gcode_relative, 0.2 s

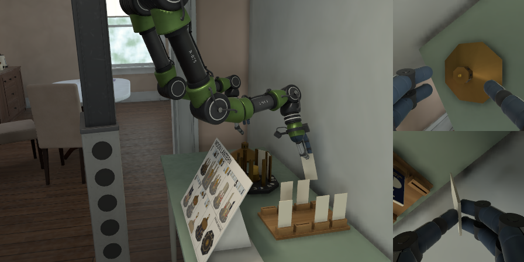R 624 -142 202, 46 4 -88, 54 78 32, 0, tips 0 -7 145, 12 8 146, -12 7 147. L 597 363 179, 48 13 -87, -60 -68 -43, 59, tips 0 39 145, 12 -38 146, -12 -38 146. Base. Camera -138 -1228 682, 28 92 -29, 95 -30 -2

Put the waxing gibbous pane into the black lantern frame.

T1 G91 G1 X-5.6 Y24.7 Z9.7 A8.7 B-2.6 C-17.0 S0.0
T2 G91 G1 X0.0 Y0.0 Z0.0 A0.0 B0.0 C0.0 S59.5
